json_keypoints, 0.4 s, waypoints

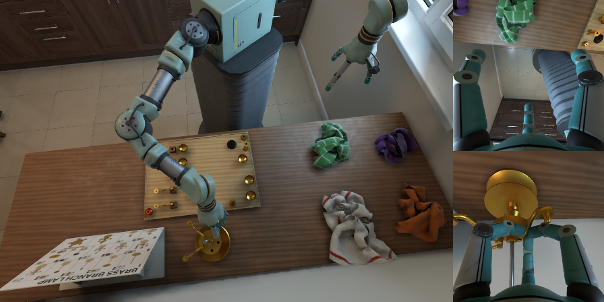R 545 -555 147, 43 -16 -89, 80 52 30, 4, tips 0 -14 133, 6 4 132, -8 4 132. L 471 113 397, 0 0 -100, 0 -100 0, 142, tips 0 82 147, 71 -41 147, -71 -41 147. Base. Camera 623 -553 1010, -31 25 -92, 66 75 -2
{"right": {"points": [492.8, -536.7, 253.1, 535.0, -561.7, 142.9, 554.5, -549.2, 150.2], "thumb": [0.0, -14.0, 132.6], "index": [6.1, 3.6, 132.3], "middle": [-8.4, 4.2, 132.0]}, "left": {"points": [471.3, 112.5, 516.6, 471.2, 31.7, 396.5, 471.1, 193.8, 396.7], "thumb": [0.0, 82.0, 146.6], "index": [71.1, -41.0, 146.5], "middle": [-71.1, -41.1, 146.5]}, "base": [0.0, 0.0, 0.000]}

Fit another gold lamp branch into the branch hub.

{"right": {"points": [487.3, -544.0, 252.7, 531.8, -563.9, 142.6, 546.8, -552.0, 148.3], "thumb": [0.0, -9.1, 129.3], "index": [4.0, -1.0, 129.8], "middle": [-7.2, 1.4, 130.6]}, "left": {"points": [471.4, 112.4, 516.5, 471.4, 31.4, 396.4, 471.2, 193.5, 396.5]}}
